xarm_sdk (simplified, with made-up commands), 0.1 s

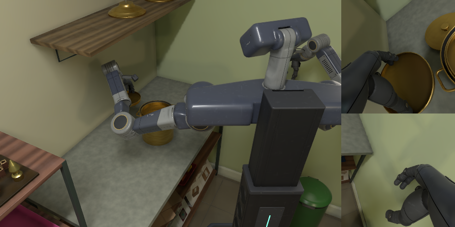R 545 -268 288, 0 0 -100, 97 25 0, 54, tips 15 12 125, 24 81 125, 6 81 125, -10 40 66, -21 39 59. L 495 553 192, -2 6 -100, -97 25 3, 96, tips 11 4 125, 28 -112 121, 9 -111 123, -10 -40 66, -22 -39 60. Base. Camera -733 306 970, 81 1 -58, 1 -100 -1
right.set_servo_cartesian([544.7, -268.0, 288.2, -179.9, -0.3, 104.3])
right.set_gripper_position(476)
right.move_thumb(15.0, 12.5, 124.6)
right.move_index(24.3, 81.1, 125.3)
right.move_middle(6.3, 81.3, 125.2)
right.move_ring(-9.9, 39.9, 65.7)
right.move_little(-21.0, 39.3, 59.3)
left.set_servo_cartesian([495.4, 552.7, 192.1, 178.2, 2.8, -104.8])
left.set_gripper_position(850)
left.move_thumb(11.1, 4.3, 124.9)
left.move_index(27.7, -112.2, 121.4)
left.move_middle(8.9, -110.6, 123.0)
left.move_ring(-9.8, -40.3, 66.2)
left.move_little(-21.6, -39.3, 59.5)
base.move(0.0, 0.0, 0.0)

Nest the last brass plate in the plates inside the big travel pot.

right.set_servo_cartesian([544.4, -268.3, 288.5, -179.9, -0.4, 104.3])
right.set_gripper_position(477)
right.move_thumb(14.9, 12.6, 124.6)
right.move_index(24.2, 81.1, 125.3)
right.move_middle(6.3, 82.0, 125.2)
right.move_ring(-9.9, 39.9, 65.8)
right.move_little(-20.9, 39.6, 58.9)
left.set_servo_cartesian([477.6, 518.5, 206.5, 178.1, 2.5, -103.3])
left.move_thumb(10.9, 34.3, 110.6)
left.move_index(29.8, -126.4, 113.4)
left.move_middle(9.0, -125.9, 117.4)
left.move_ring(-9.9, -40.1, 66.8)
left.move_little(-21.4, -39.3, 59.5)
